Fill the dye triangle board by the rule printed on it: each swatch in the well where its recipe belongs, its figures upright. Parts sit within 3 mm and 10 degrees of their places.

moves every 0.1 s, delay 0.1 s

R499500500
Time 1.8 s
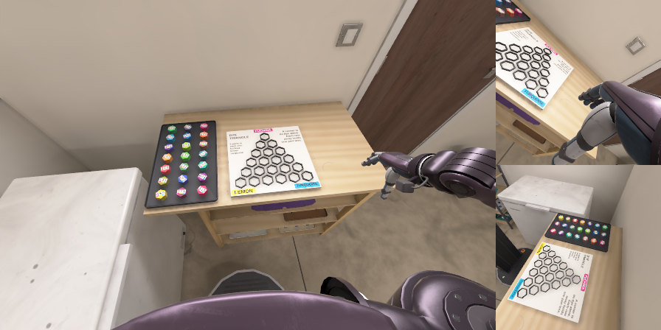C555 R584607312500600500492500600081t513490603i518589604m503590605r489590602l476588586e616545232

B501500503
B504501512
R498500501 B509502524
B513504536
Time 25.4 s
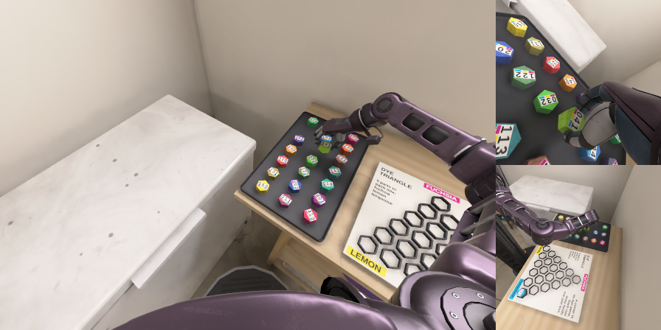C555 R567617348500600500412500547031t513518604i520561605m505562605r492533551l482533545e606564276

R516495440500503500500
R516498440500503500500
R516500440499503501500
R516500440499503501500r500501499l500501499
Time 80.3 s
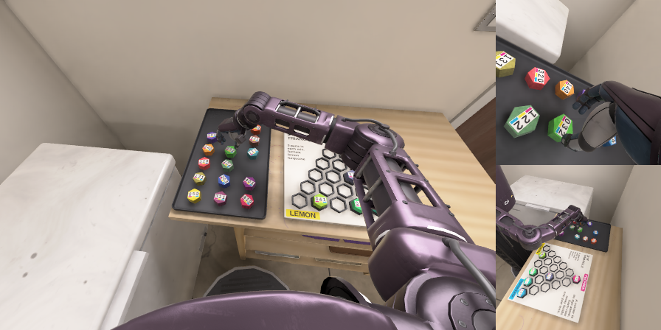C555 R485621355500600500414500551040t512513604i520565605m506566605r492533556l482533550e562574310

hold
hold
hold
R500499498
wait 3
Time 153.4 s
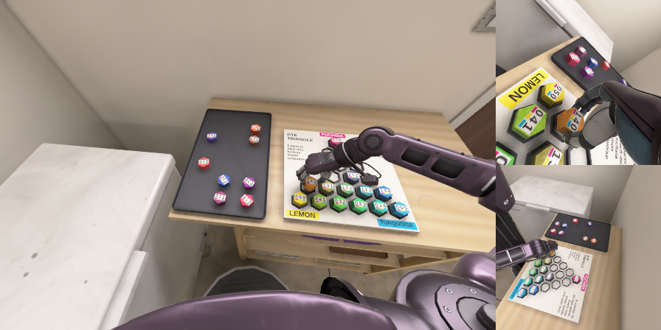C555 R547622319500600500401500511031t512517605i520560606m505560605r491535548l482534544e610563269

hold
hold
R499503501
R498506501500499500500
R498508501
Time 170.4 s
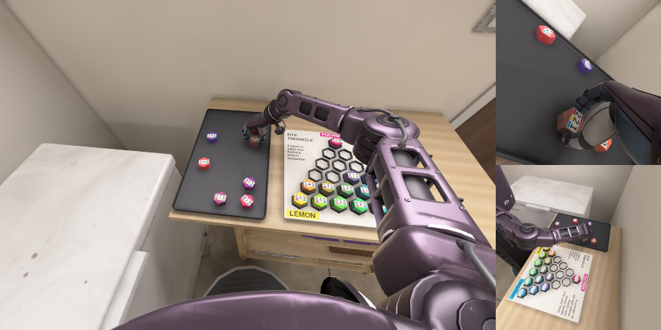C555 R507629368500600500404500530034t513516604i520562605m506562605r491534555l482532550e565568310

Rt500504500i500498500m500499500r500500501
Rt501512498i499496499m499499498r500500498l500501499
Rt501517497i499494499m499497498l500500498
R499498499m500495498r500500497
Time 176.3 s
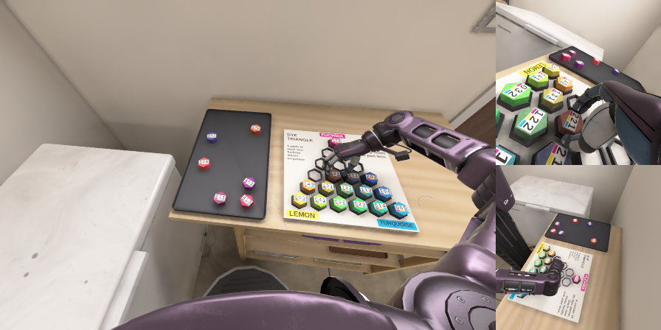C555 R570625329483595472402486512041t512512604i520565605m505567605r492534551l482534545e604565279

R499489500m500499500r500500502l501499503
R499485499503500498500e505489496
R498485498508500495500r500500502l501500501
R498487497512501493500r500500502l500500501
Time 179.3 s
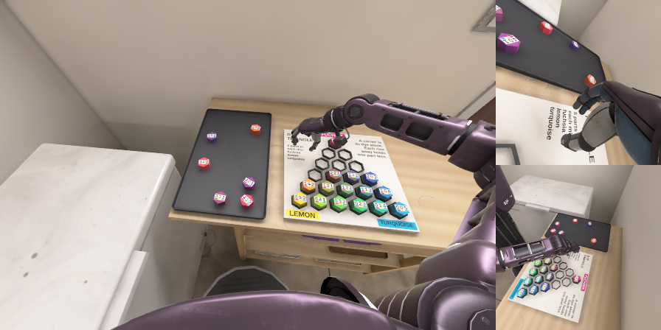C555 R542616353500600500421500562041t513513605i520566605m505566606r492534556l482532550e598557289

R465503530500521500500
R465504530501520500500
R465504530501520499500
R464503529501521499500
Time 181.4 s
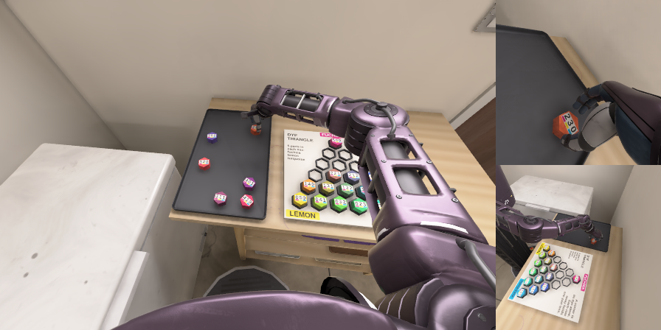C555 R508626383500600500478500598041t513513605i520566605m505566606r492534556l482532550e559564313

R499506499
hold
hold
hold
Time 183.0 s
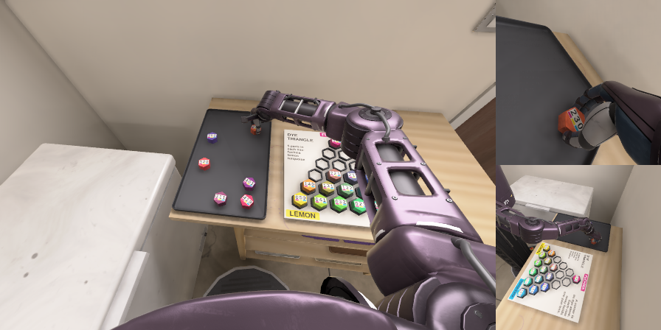C555 R508629383500600500478500598031t513517604i520561605m505561605r492534553l482533548e559566312

R503477495r500500498l501500498
R509470488500499500500r500500498
R519471478500498500500r500500498l500500498
R528480468500496500500
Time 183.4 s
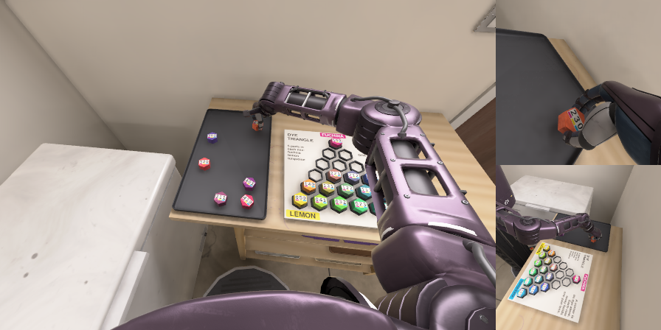C555 R512619379500600500477500597031t513517604i520561605m505561606r492533551l483533546e567561311

R534490460500496500500r500500498l500500498e548489479
R537496457499496500500
R536498457499496500500
R536500457499495500500r500501498l500501499
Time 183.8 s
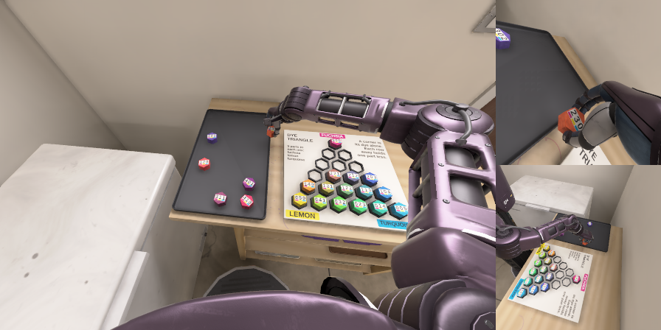C555 R526616363500600501472499596031t513517604i520561605m505561606r492533549l482533544e586558301

R536500456499495500500
R537501456499495500500
R537501456499496500500
R537501457499496500500
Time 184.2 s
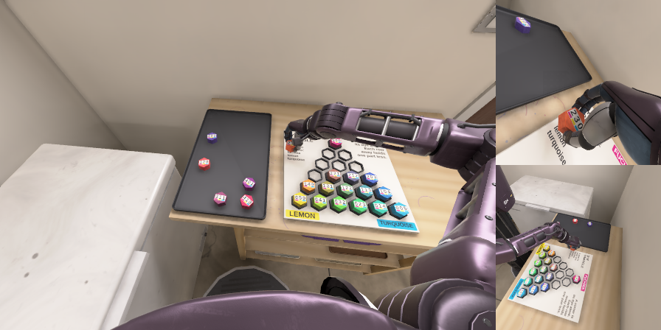C555 R540616347500600501466499594031t513517604i520561605m505561606r492534548l482534543e602557285

R535503458499496500500
R533507461499496499500
R526512469500497499500
R516515481500498500500
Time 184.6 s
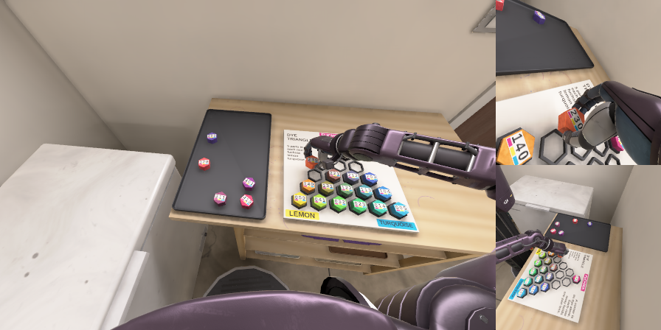C555 R553619332500600501461500592031t513517604i520561605m505561606r492534548l482534543e611556268

R506514491
R501508497
hold
hold
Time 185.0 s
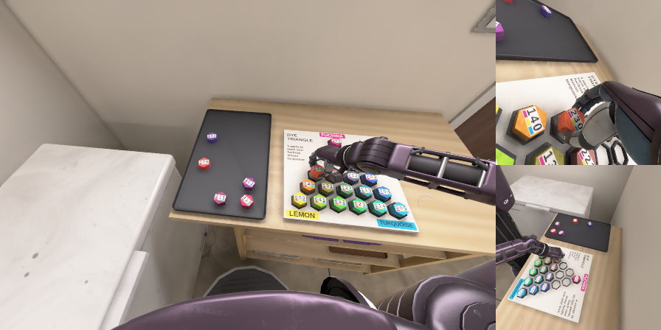C555 R555623330500600500460500592031t513517604i520561605m505561606r492534548l482534543e612557266

hold
R500502500500499500500
R500506500
R499508500
R499507500
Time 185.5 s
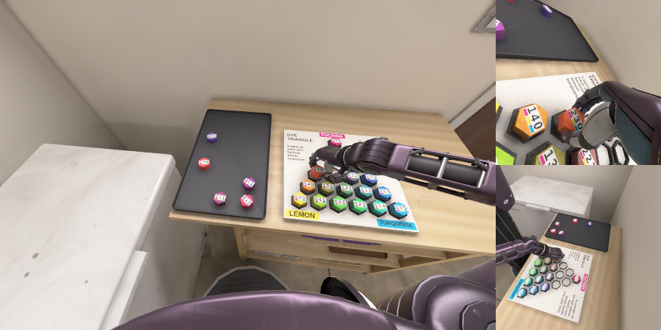C555 R555624330500600500459500591031t513517604i520561605m505561606r492534548l482534543e612558266

R499507500
R499507499
R499505499
hold
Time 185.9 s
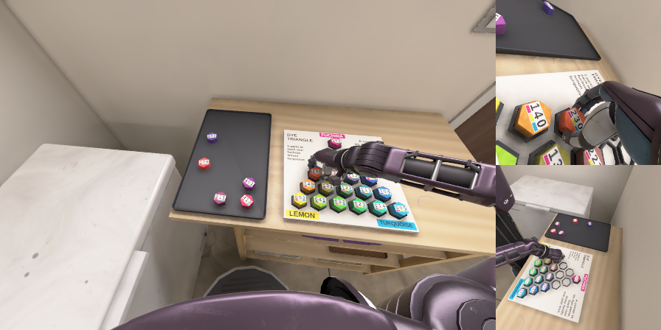C555 R555627330500600500460500591031t513517604i520561605m505561605r492534548l482534543e612558267

hold
Rt500507499i500497499m500497499r500501500
Rt500501500i500499500m500499500r500500499
Rt500498500i500502500m500502500r500499500
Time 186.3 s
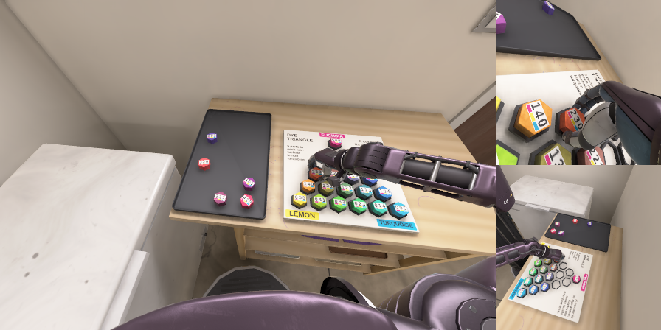C555 R555627330500600501460499591032t513516605i520561605m505561605r492535548l482534543e612559267

Rt500496500i500505500m500504500r500499500
Rm500505500
hold
hold
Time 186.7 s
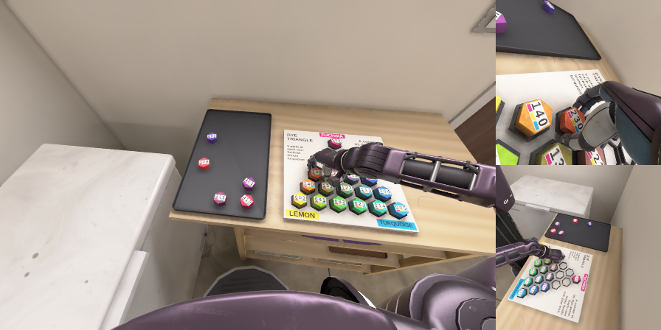C555 R555627330500600500460500591039t512513605i520566605m505564605r492534548l482534543e612559267

Rm500503501
R499495500r500500502l500500502
R499486500r500501504l500499503
R493477502r500500504l500499505
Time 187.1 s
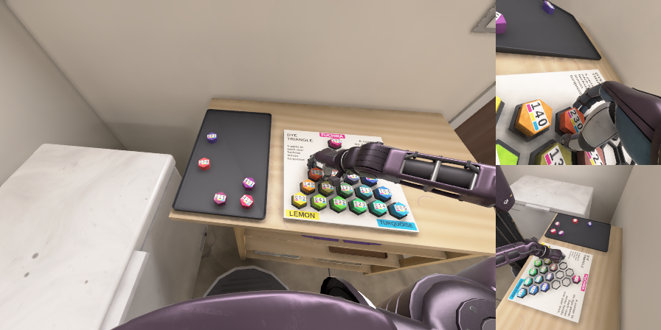C555 R555625330500600500459500591041t513512605i520566605m505566606r492534550l482534545e612558266

R483471507500499500500e497492510
R470475514500498500500m500499500r500501503l500500503e490493525
R458484520500497499500r500501503
R450493524500497499500r500500502
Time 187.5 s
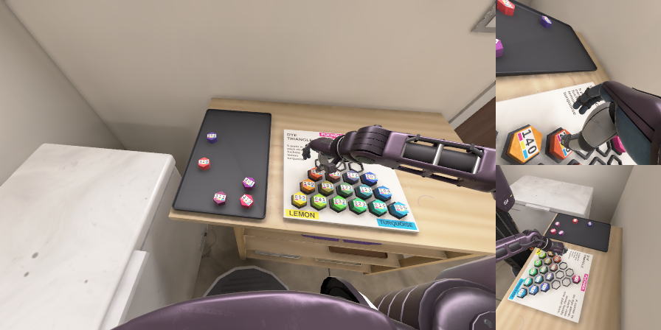C555 R545616335500600500457500590041t513512605i520566605m505566606r492534554l482533549e608555275

R447497525500496500500r500500501l501500501
R446499525500496500500r500499501
R446500524500496500500e462502543
R446500524500497500500e459500540
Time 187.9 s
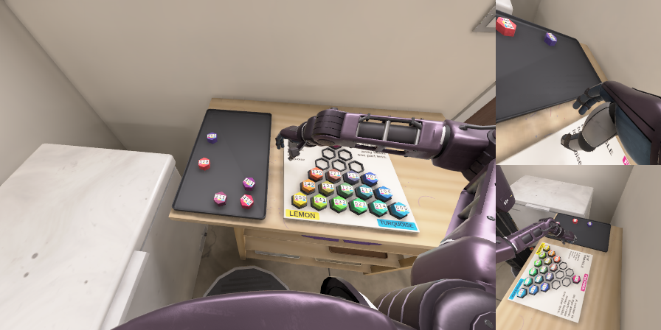C555 R525615344501600499453501588041t513512605i520566605m505566606r492534555l482533550e594557294

R447499524501497501500
R447499524501497500500
R447499524501496500500
R446499525501496500500
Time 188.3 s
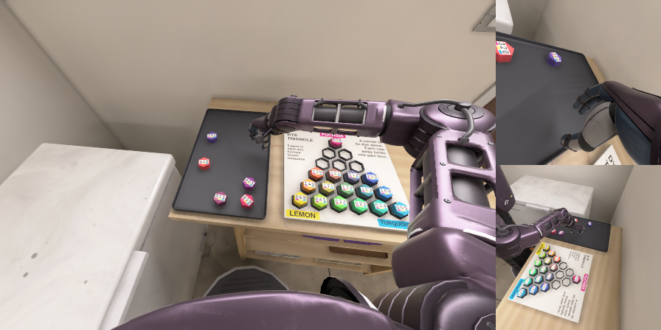C555 R507615353501600499450501586041t513512605i520566605m505566606r492533555l483533550e581557304

R446499525501496501500
R447500524501497500500e447501518
R447500524501497500500e445501514
R449502523501497500500e444503510
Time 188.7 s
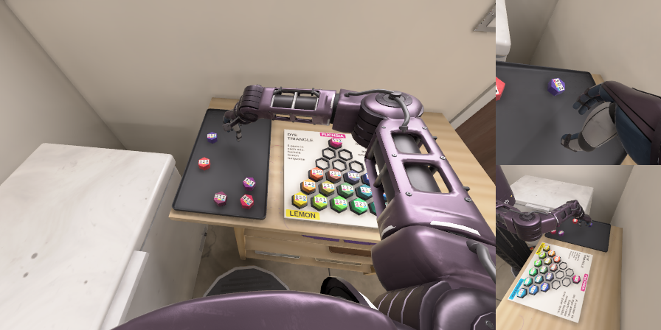C555 R484615364501600499445501583041t513512605i520566605m505566606r492533555l483533550e555558314

R452506522501496501500
R461511518
R474515512501498500500
R488513506
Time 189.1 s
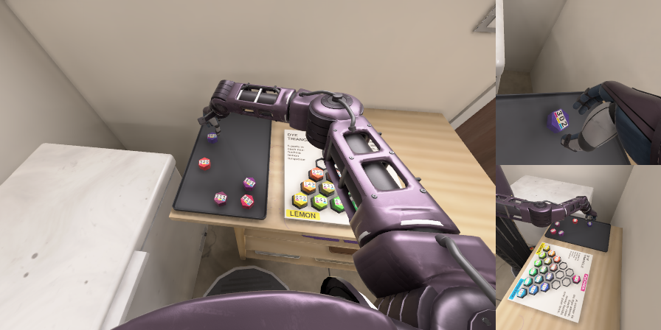C555 R468619371500600499441501581041t513512605i520566605m505566606r492533555l483533550e537562315

R496507502
R500502500
hold
hold
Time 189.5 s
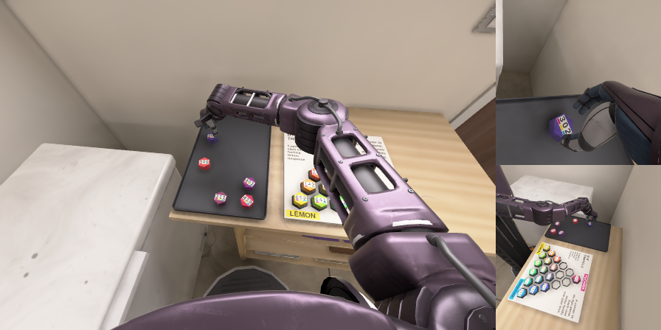C555 R467621372500600500441500581041t513512605i520566605m505566606r492533555l483533550e535564315

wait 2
R500505499500501500500
R499511499
R499515499
R499515499
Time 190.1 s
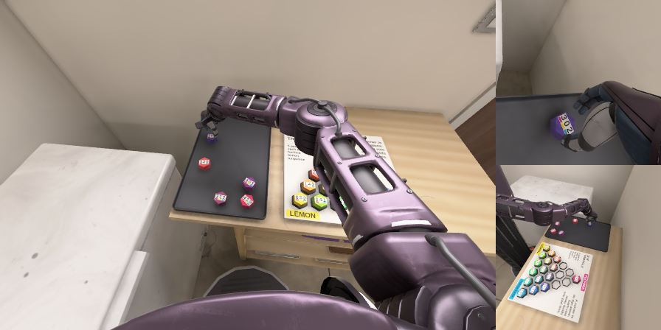C555 R467624372500600500442500581041t513512605i520566605m505566606r492533555l483533550e534566315

R500512499
R500509499
hold
hold
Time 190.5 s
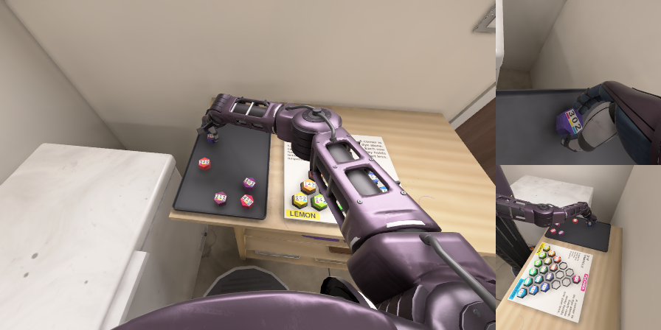C555 R467628372500600500442500581041t513512605i520566605m505566606r492533555l483533550e533568314

hold
Rt500506500i500494500m500493500
Rt500502499i500498500m500498499
Rt500507499i500497500m500497499r500500499l500500499
Rt500499500i500495500m500499500r499500500l499500500
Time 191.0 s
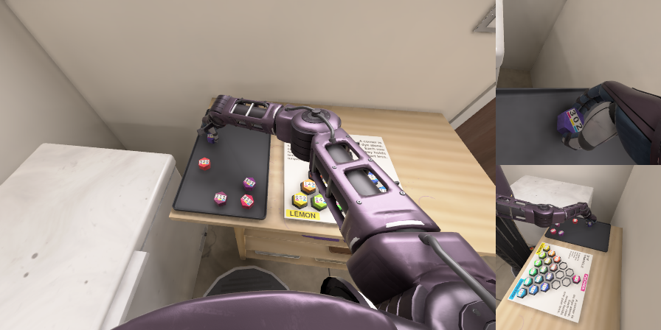C555 R467629372500600500442500581035t513515604i520563605m505562605r492533555l483533550e533568314

R499500499i500495500m500500501
Rt500502500i499500500m500499500
Rt501510499i499500500m500497499r500501499l501500499
Rt501516497i499498499m500495498r500500497l501500498
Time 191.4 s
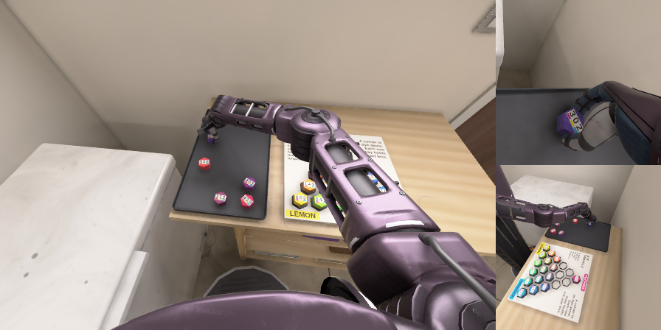C555 R467629372500600500442500581034t512515604i520561605m505562605r491533555l481533550e533568314

R500498499i500495499m500495498
R500490499t501514497i500492498m500492498r500500498l501500498
R502480499t501512498r500500498l501500498
R512471496500501500500r500500498e520479505
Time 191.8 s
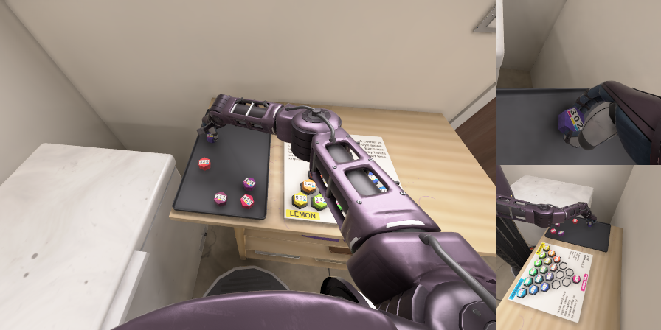C555 R467627372500600500442500581031t513518604i520562605m506562605r491534552l482533548e534567314

R526469491500502500500t501513497i499493499r500500498l500500498
R543475487500502500500
R553486484500502500500t501514497i499494499m499494498r500500498l500500498
R558494484500503500500
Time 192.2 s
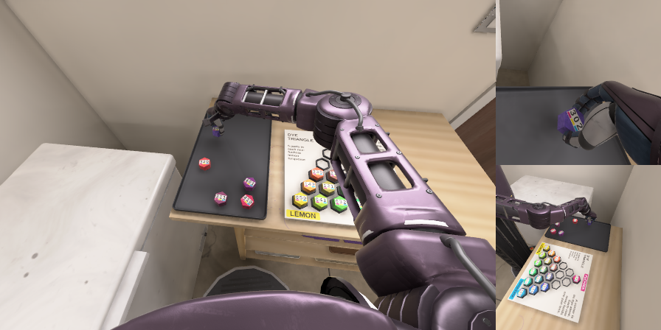C555 R479617369500600500444500583031t513518604i520561605m506561605r492533550l482533546e552559315

R560498483499503500500
R559500482499503500500r500501499l500501499e556495481
R560500482499503500500e553494478
R559500482e551494474
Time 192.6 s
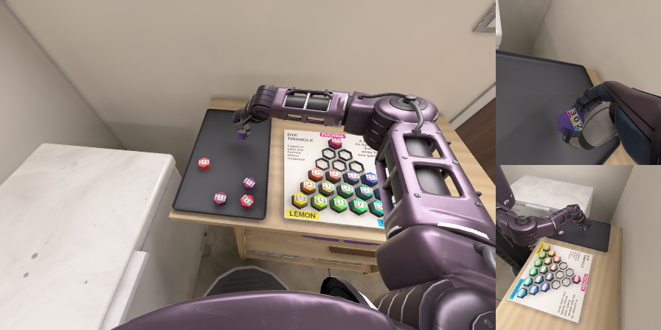C555 R502616362500600501447499585031t513518604i519561605m505561605r492534549l482534544e575558308

R559500482499502499500e549496470
R559500483499503499500r500501499l500501499e546497467
R559500483500503500500e543497464
R559500483500503500500e540495462
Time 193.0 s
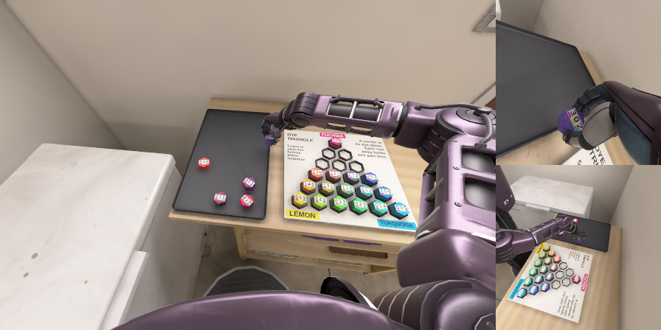C555 R526616356500600500450500587031t513518604i519561605m505561605r492535548l482535543e593557295

R559500482500503500500
R559500482499503499500
R559499483499503499500t500514497i500494499r500501499
R558499483500503500500
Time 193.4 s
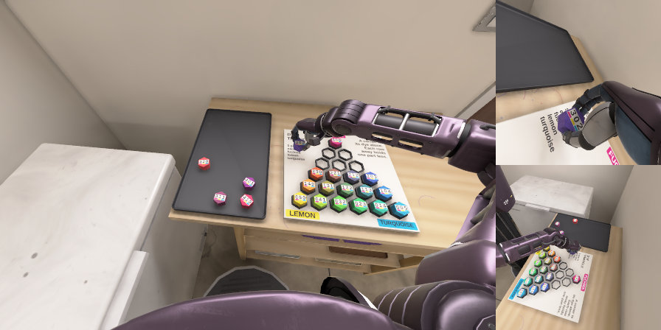C555 R549616350500600500454500589031t513518604i519561605m505561605r492535547l482535543e606555279

R557499483500503500500
R559500483
R557501484499502500500
R556504485500503500500
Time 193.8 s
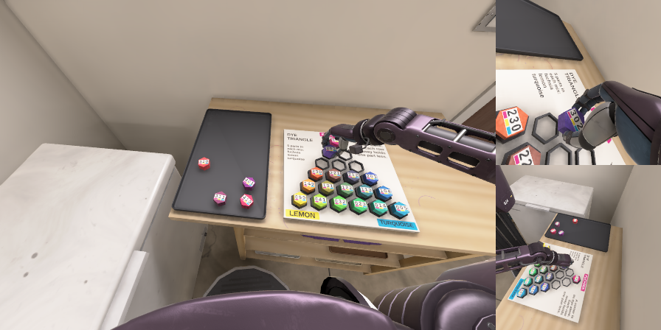C555 R572616343500600500457500590031t512518604i520561605m505561605r492536547l482535543e613554264

R551507486500503499500
R536513489500502499500
R520516494
R507512498
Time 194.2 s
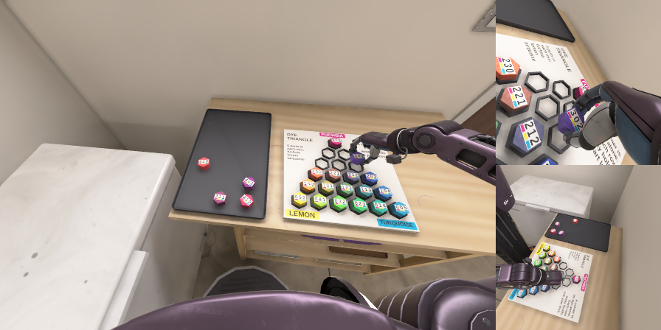C555 R590620338500600500460500592031t512518604i520561605m505561605r492536547l482535543e615554257

hold
hold
hold
hold
hold
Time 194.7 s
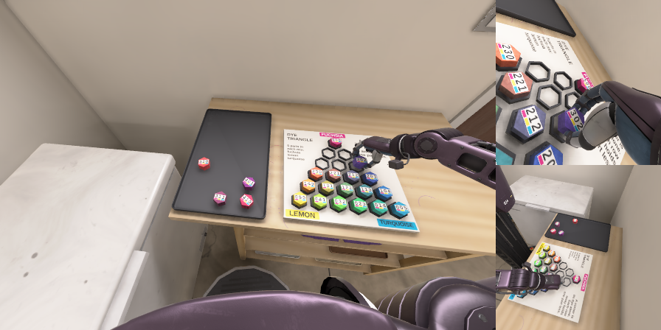C555 R591622338500600500460500592031t512518604i520561605m505561605r492536547l482535543e615555257

R498500501
hold
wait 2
R499502499t502514497m500494499
R499505499
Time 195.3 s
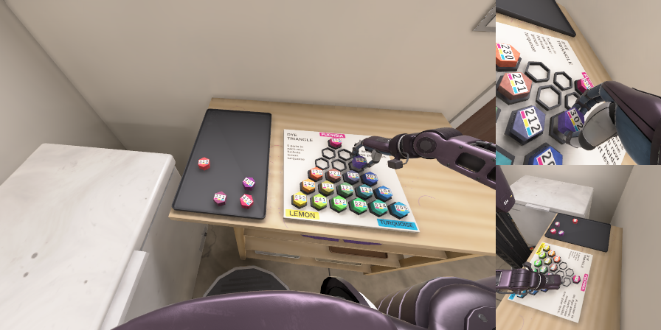C555 R591622338500600500460500592031t512518604i520561605m505561605r492536547l482535543e615555257

R499508499
R499508499
R499507499
R499506500
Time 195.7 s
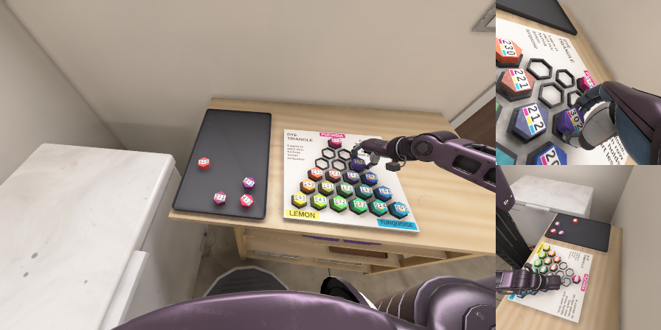C555 R591625338500600500460500592031t512518604i520561605m505561606r492536547l482535543e615555258

R499504500
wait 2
Rt501507499i500497500m500497499
Rt499500500i500499500m500499500
Rt500498500i500502500m500502500
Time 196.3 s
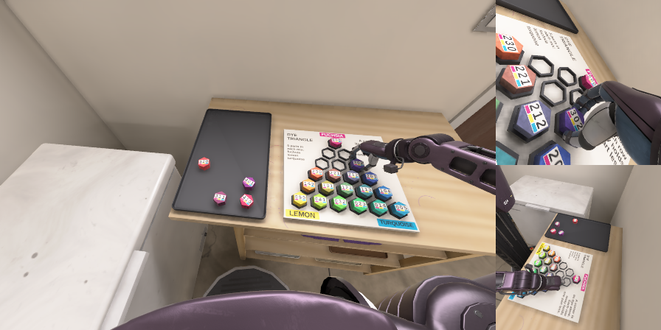C555 R591626338500600500460500592032t513517604i520562605m505561605r492536547l482535543e615556258

Rt500496500i500504500m500504500
Rm500504500
Ri500502500
Rr500498502l500500501
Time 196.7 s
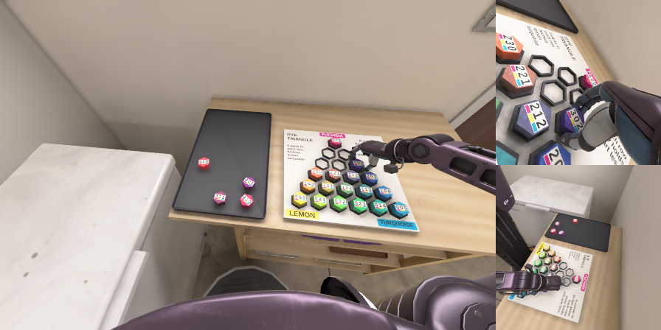C555 R591627338500600500460500592039t513513604i520565605m505565606r492536547l482535543e615556258

Rr500498505l501498504
R498495499r500499504l500499503
R498486499r500500503l501498503
R492477498500499500500r500501503l500499504
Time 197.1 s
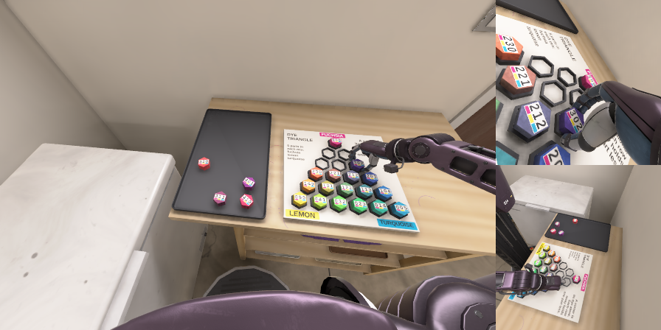C555 R591624338500600500460500592040t513513604i520565605m505566606r492534551l482533546e615555257

R480471495500496500500
R464475491500491500500r500500503
R451485488500488500500
R443494486500486500500
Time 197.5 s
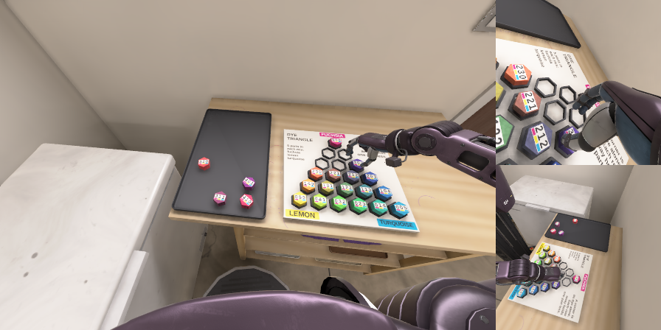C555 R582616336500600500453500588040t513513604i520565605m505566606r492534554l482532550e615554256

R439498485500486500500e497499515
R439499484499485500500e495499521
R440499485499486501500e493500523
R440500485500485501500e491501527
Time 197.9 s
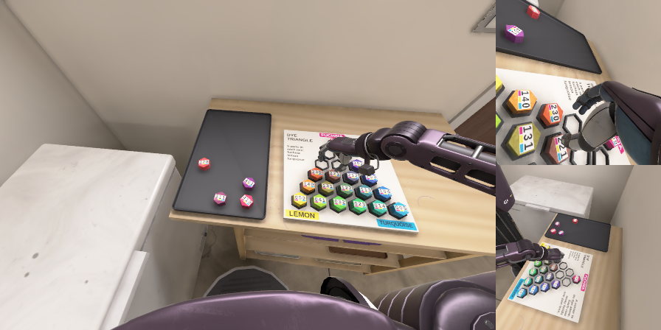C555 R556615329501600500435500576040t513513604i520565605m505566606r492534555l482532550e613554263

R440500485500485500500
R440500484500485500500
R440500484500486500500
R441500484500486501500
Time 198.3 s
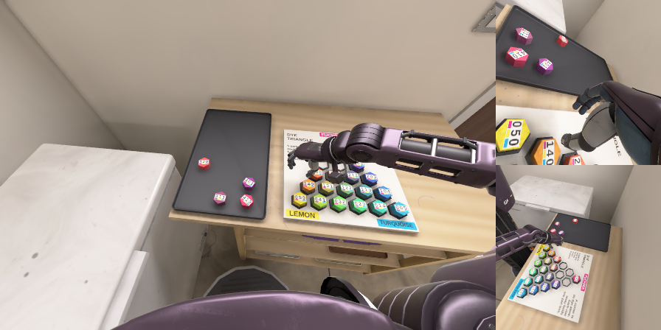C555 R533615323501600500421500562040t513513604i520565605m505566606r492534555l482532550e607555277

R440499485500485501500
R441500485500485500500
R440500484500485500500e463504542
R441500484500486500500e459503540
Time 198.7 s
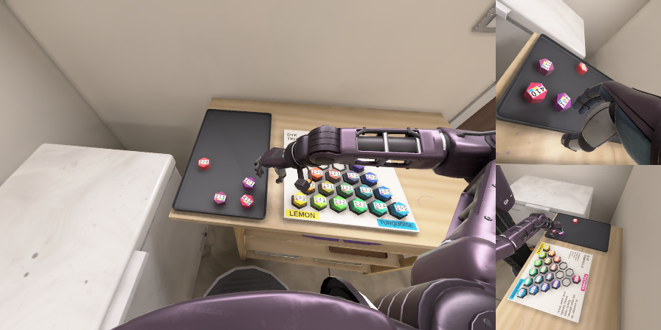C555 R510615317501600500411500545040t513513604i520565605m505566606r492534555l482532550e595558293

R440500485500486500500e455505538
R442503485500486500500e452506534
R444506485500487501500
R455510488500489501500
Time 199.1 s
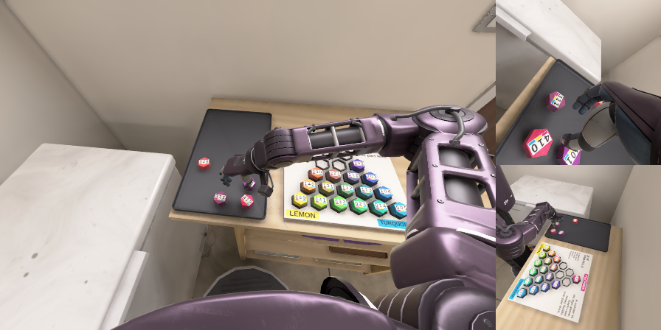C555 R488616312501600500404501527040t513513604i520565605m505566606r492534555l482532550e576560307

R471514492500493501500
R485514495500496500500
hold
R498502499
